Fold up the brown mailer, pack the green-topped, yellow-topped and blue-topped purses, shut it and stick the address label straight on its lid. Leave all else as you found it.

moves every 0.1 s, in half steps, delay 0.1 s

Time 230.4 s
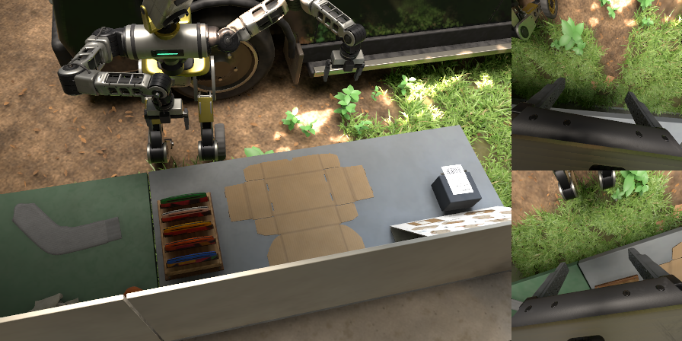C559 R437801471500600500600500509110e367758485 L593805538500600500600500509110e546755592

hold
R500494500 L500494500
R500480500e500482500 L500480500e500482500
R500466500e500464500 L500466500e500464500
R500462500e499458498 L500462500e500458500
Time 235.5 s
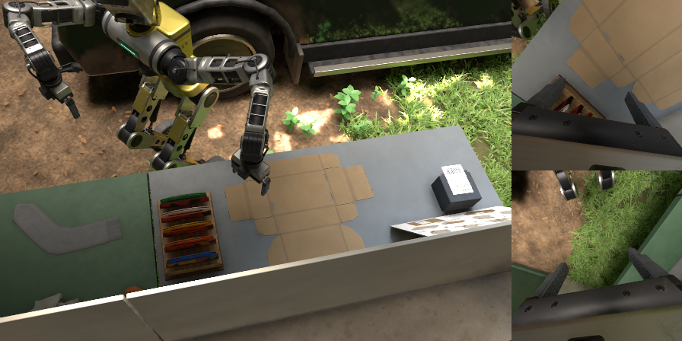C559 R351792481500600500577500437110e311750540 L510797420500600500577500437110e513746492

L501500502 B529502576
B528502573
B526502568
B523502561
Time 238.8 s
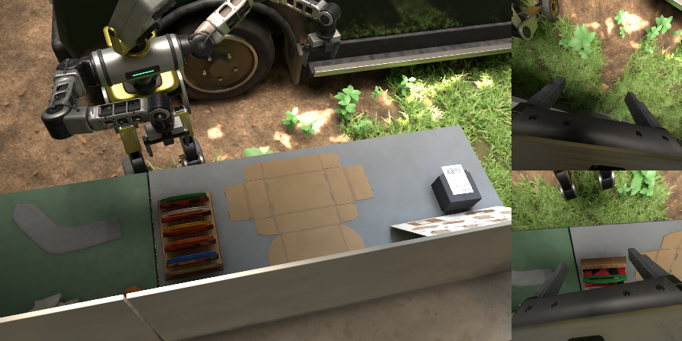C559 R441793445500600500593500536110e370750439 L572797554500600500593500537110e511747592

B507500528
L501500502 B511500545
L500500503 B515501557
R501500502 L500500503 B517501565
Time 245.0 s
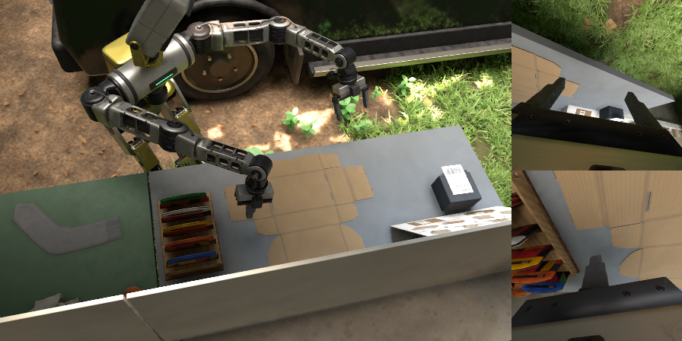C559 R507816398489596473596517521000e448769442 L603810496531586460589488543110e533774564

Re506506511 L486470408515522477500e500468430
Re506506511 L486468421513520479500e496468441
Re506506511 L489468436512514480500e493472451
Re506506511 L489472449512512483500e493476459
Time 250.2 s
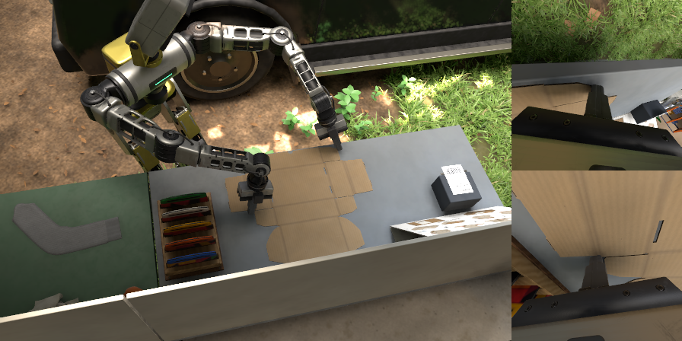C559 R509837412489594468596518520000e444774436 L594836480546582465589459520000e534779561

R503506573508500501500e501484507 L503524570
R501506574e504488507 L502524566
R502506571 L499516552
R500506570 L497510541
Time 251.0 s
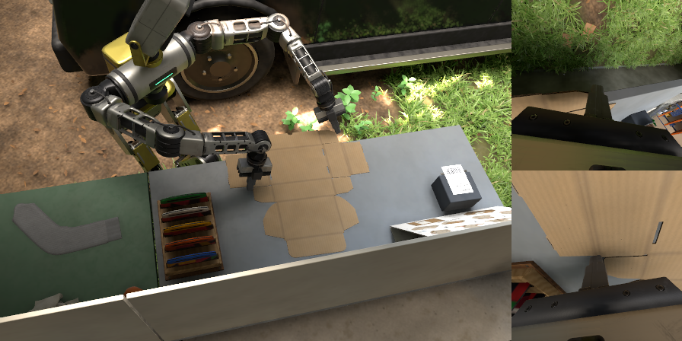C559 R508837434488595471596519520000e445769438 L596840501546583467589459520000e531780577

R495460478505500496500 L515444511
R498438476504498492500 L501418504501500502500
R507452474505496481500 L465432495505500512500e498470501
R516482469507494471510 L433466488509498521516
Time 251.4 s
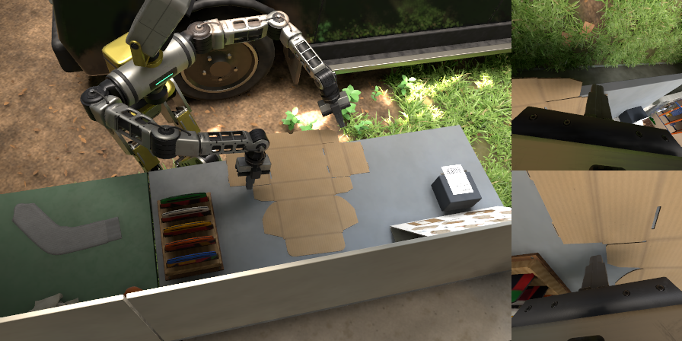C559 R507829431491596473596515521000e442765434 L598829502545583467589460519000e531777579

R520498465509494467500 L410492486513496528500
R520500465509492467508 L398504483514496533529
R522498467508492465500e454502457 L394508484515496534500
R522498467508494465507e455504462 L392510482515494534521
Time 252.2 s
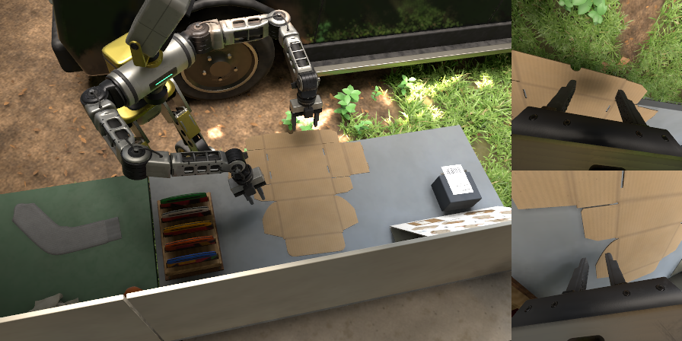C559 R516827417540591486589465530031e423766415 L557828496507599485598497520077e532773573

R519496466508492465500 L451538494
R520494468509492464507 L483514498
R519494466509494464500
R518494465509494467515
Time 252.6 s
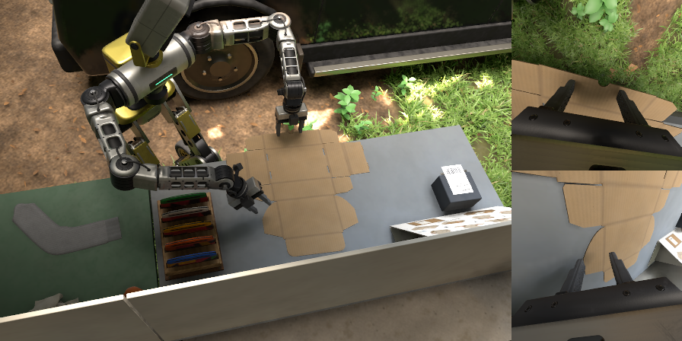C559 R520825409563578495575442532045e414773410 L546835494504599486598499521077e532775573

R519494466509492467500
R516494469507492468500
R508496478503496479500
R504498492501500492500
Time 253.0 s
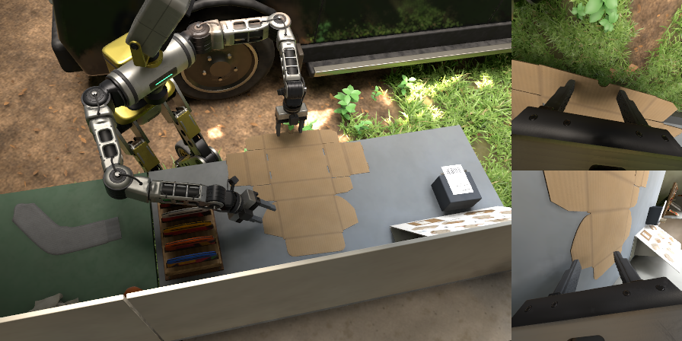C559 R524824401581559504555422531060e408784407 L546835494503599486598500521077e532775573

hold
hold
R499504498500502500500 L512500483501508502500e503492482
R497506497500504500500 L523500468501514502500
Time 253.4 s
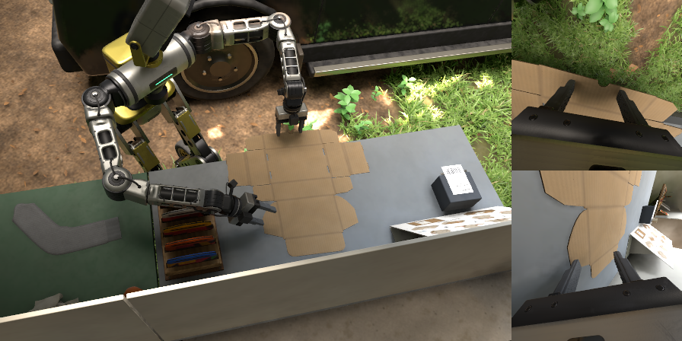C559 R524824401582557503553421531060e408784407 L546835494503599486598500520077e532774571

R496510493 L518506475500510500500
R496508493500504500500 L506516492
R498508494500504500500 L500520500
R498508494500504500500 L500520500
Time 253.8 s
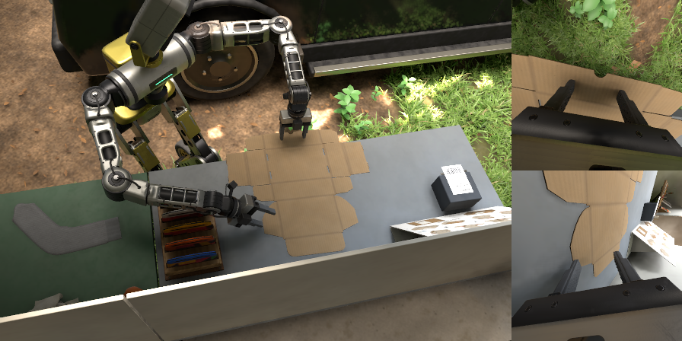C559 R524826400582557501554421529060e407784407 L549836490502599486599500514077e533775568

R496508493500504500500 L500520500
R496508495500504500500 L500520500
L498514501
L498508501
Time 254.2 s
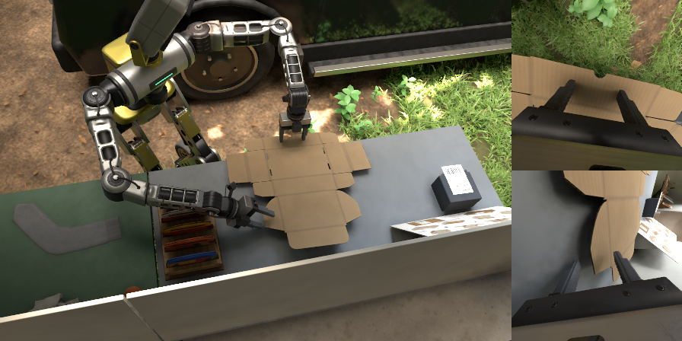C559 R523827399582557499555421528060e407784407 L549840490502599486599500514077e533776567

hold
R502500499
hold
hold
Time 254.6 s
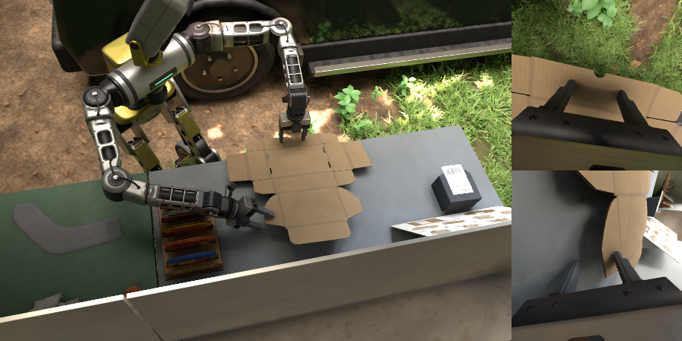C559 R523827399582557499555421528060e407785407 L549841490503599486599499514077e533776567

R519490505
R540480508
R550476511e552486519
R546478509
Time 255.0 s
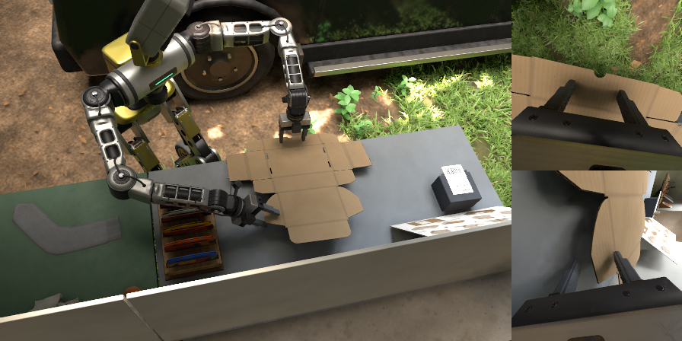C559 R530824400582557499555421528060e414783410 L549841490503599486599499514077e533776567

R528484506
R510490502500500500470
R503494500
R503494500
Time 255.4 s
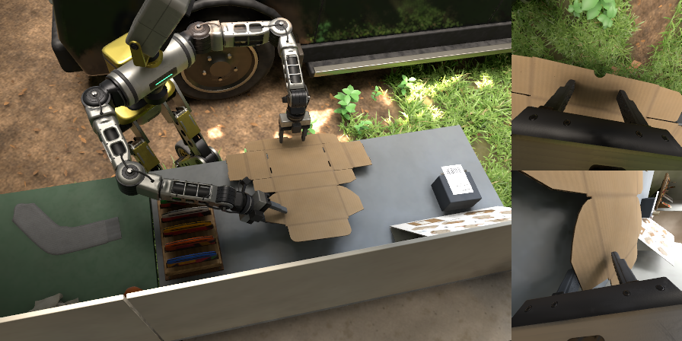C559 R533821401582557499555421527038e417782411 L549841490503599486599499514077e533776567

hold
hold
R501502502500502500490
R501502502500502500490
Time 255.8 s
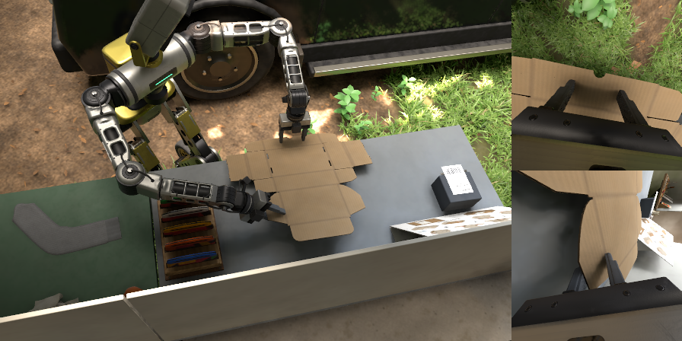C559 R534821401582557499555421527022e418782412 L549841490502599486599500515077e533776567

R501502502498500501490
R501502502500500503490
R500502500501500502494
R501502502500500500494
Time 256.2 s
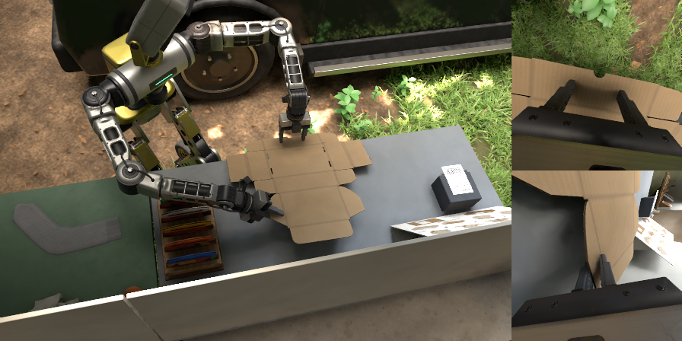C559 R534821401582557498555421527004e418782412 L549841490503599486599499515077e533776567

hold
hold
R500500500501500502495
hold
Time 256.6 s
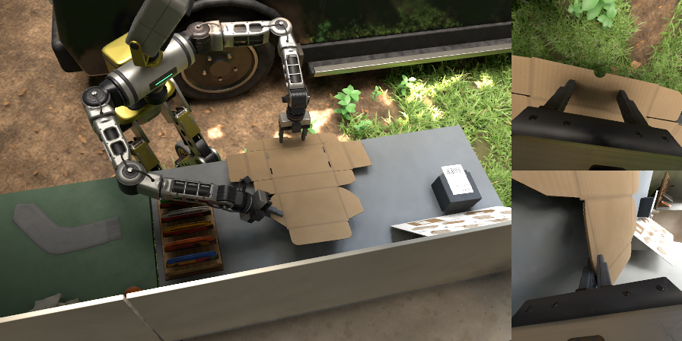C559 R534821401582557498555421527003e418782412 L549841490503599486599499515077e533776567

R499502498498498501500
hold
hold
hold
L505470496
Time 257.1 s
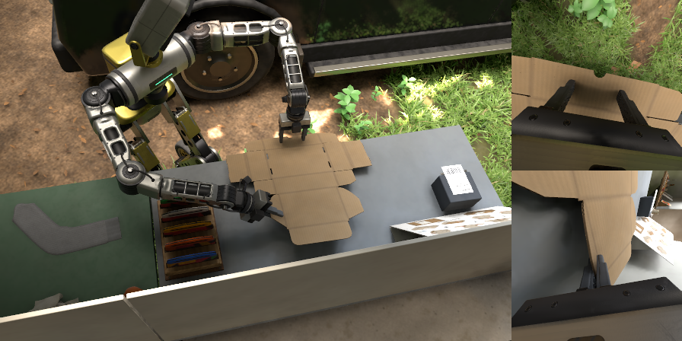C559 R534821401582557498555421526002e418782412 L549841490503599486599499515077e533776567

L511438488498500501500
L521436469494500499500
L529458450492500499500e502482465
L535478435489500499500
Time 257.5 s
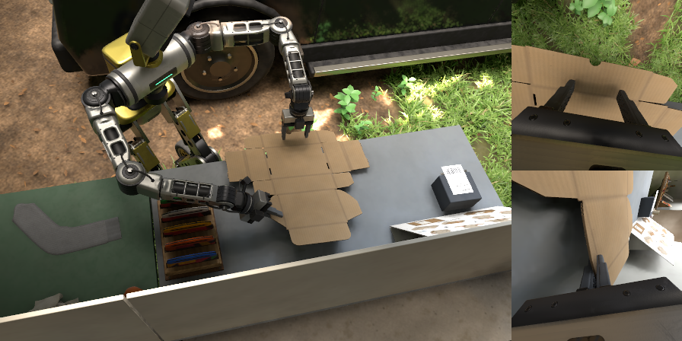C559 R534821401582557498555421527002e418782412 L552830485502599484599500515077e533773563

L537492425487500497500
R501496504492500499500 L531518428
R501496507484500500500 L520536437494500499500
R498496507482500500500 L510536461
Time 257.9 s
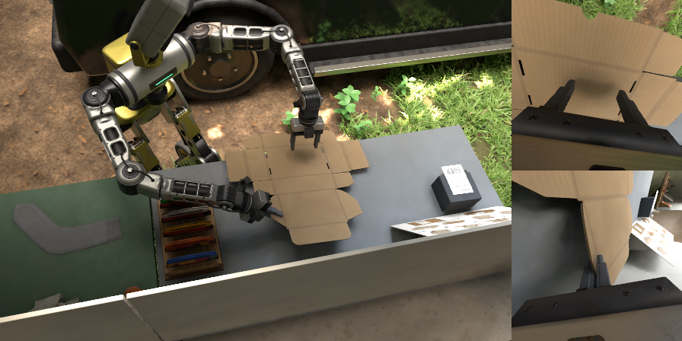C559 R534821401582557497555421529002e417781411 L559830472503597478599500515077e534774552

R499494508482498497500 L504530486
R499496508482498497500 L500526500
R499492508480500498500 L501524502
R498480517476498499500e496478498 L500522503
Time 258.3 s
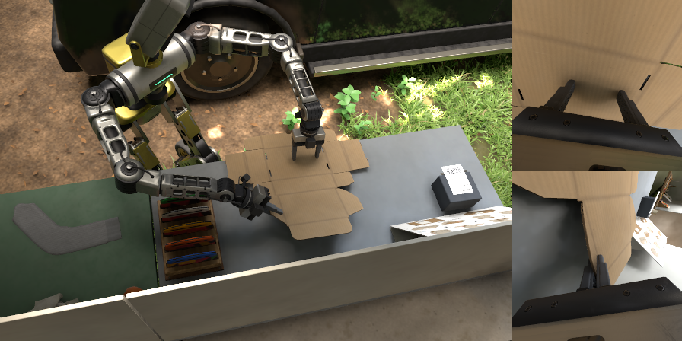C559 R534820403584553488553426540002e417777411 L560836467504597476599500515077e533777548

R496466524470498499500e492480496
R495460532468498495500e492486496
R495464535468496495500
R496464537467496498500
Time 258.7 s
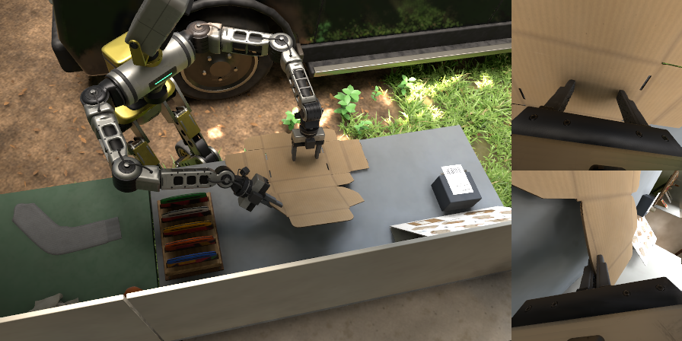C559 R533812407585546475552436556002e416775410 L560836467504597475599500514077e533777548

R498464538467496498500
R497468541466496497500
R497472544466496497500
R497476547467496498500
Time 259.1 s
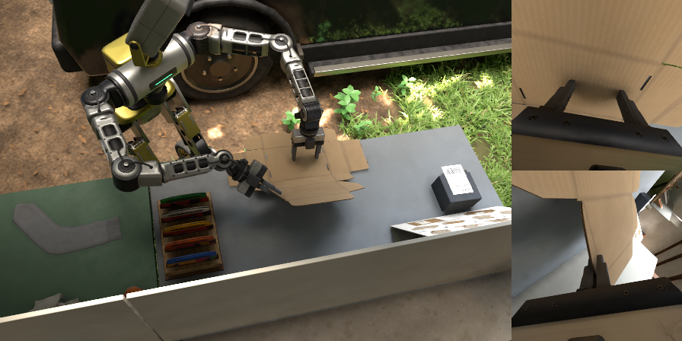C559 R532805414586536465550448570002e416775411 L560836467504597475599500514077e533777548

R497478547467496498500e515488509
R497482549467496498500e520486512
R497484549467496498500
R496488552466498499500
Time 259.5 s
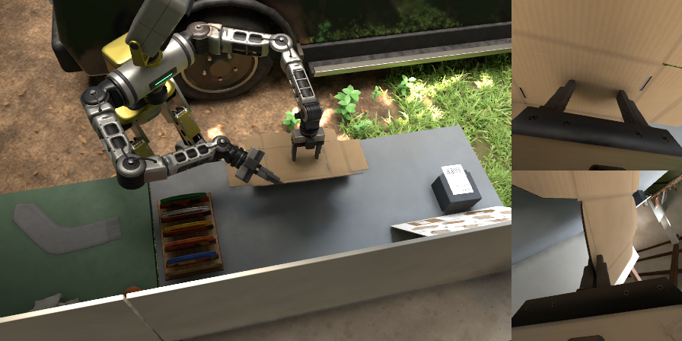C559 R530799424588521457548468582002e421773413 L560836467503597475599500514077e533777548

R496490552466498499500
R496496552466496499500
R496500552466496499500e525494518 L499508506502500499500
R498504551467492501500e522490518 L498474517496500498500
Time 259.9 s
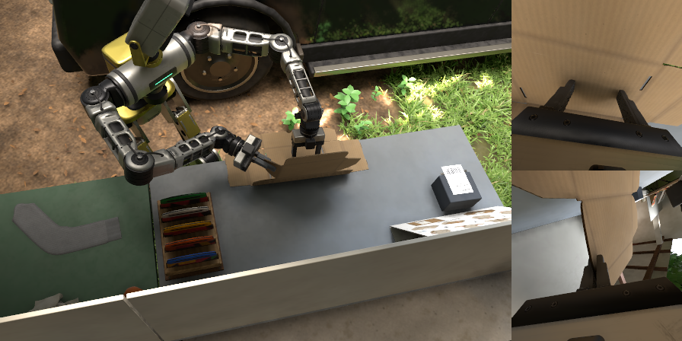C559 R528797435589505454547489588002e427773417 L560836467503597475599500514077e533777548

R498506548467488501500e517492514 L495440535487502497500e505478566
R495510541467484501500 L494442562485508494500e500478598
R492512538470480504500 L492470584485512491500e493490614
R495514535471478506500 L492494600486516493500
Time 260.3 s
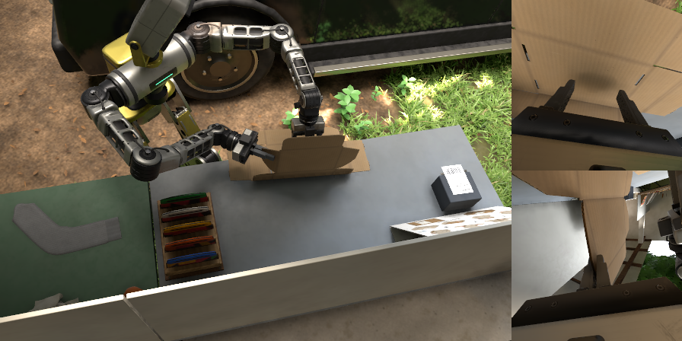C559 R527797445593493463537508592002e428772419 L559827477506594467599498511077e533774567

R494518534471478506500 L491500606486518493500
R494522534471478508500 L491504606488518492500
R494526531472478510500 L491504606488516492500
R494528531472478510500e497482500 L491502606488516492500
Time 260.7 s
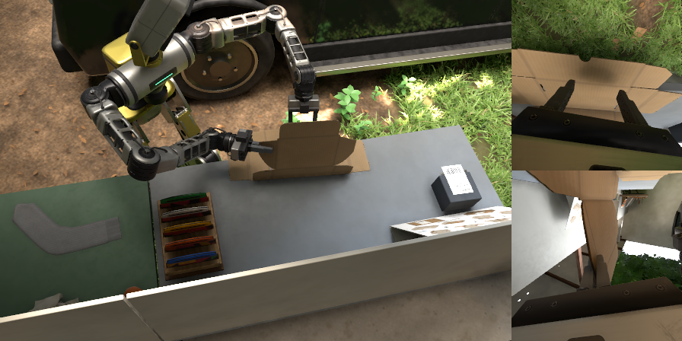C559 R526797452597487479523526594002e428771418 L557827497507591458600492500077e528776587

R493532529472478513500e500480503 L492504600490518490494
R494534528473478514500e496478501 L495506563492518491500
R496538524474480516500 L500508526495516491500
R498542523473482517500e496490498 L505508506495516491500
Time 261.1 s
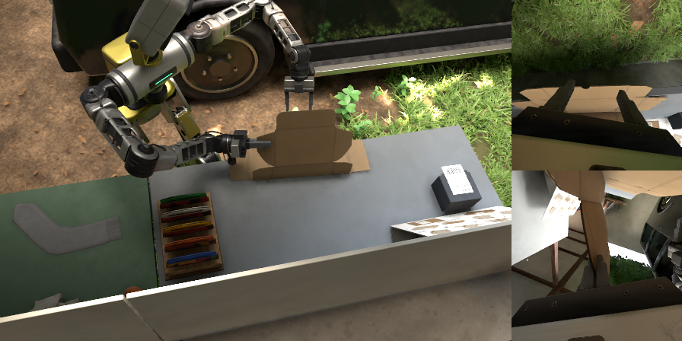C559 R525800459599488499507547588002e427767418 L555827517508586450598484488077e515777606

R495544522471482518500e492498494 L505506506497516490500
R497546518472484520500e496494498 L506508508495514488500
R497546518472484520500e498492501 L504508507495514488495
R498540520471484521500e498492501 L504506507495516488500
